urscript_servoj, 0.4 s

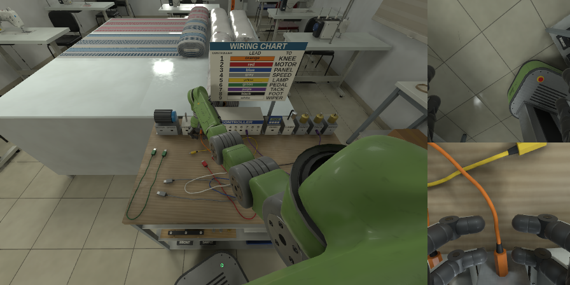R joints 9 51 7 39 139 122 71, 666 -285 34, -3 3 -100, 53 85 0, 24, tips 18 -20 130, 18 20 130, -18 20 131, -18 -20 131. L joints 54 -20 59 74 61 -149 119, 300 499 26, 0 0 -100, 38 -93 0, 126, tips 18 74 147, 18 -74 147, -18 -74 147, -18 74 147. Torso joints 720. Base. Head -30 50. Camera 101 -38 712, 56 -32 -76, -50 -87 0
servoj([0.1577, 0.8855, 0.1209, 0.6738, 2.4316, 2.1255, 1.2412]) # right
rq_move(207) # right
set_thumb([0.018, -0.020, 0.130]) # right
set_index([0.018, 0.020, 0.130]) # right
set_middle([-0.018, 0.020, 0.131]) # right
set_ring([-0.018, -0.020, 0.131]) # right
servoj([0.9453, -0.3490, 1.0358, 1.2901, 1.0661, -2.6052, 2.0810]) # left
rq_move(0) # left
set_thumb([0.018, 0.074, 0.147]) # left
set_index([0.018, -0.074, 0.147]) # left
set_middle([-0.018, -0.074, 0.147]) # left
set_ring([-0.018, 0.074, 0.147]) # left
set_torso([0.720])
set_base([0.000, 0.000, 0.0000])
set_head([-0.5240, 0.8679])

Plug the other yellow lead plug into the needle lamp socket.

servoj([0.1462, 0.7480, 0.2863, 0.7748, 2.3009, 2.3258, 1.0677]) # right
set_middle([-0.018, 0.020, 0.130]) # right
set_ring([-0.018, -0.019, 0.131]) # right
servoj([0.9461, -0.3496, 1.0361, 1.2906, 1.0666, -2.6054, 2.0806]) # left
set_base([0.000, 0.000, -0.0001])
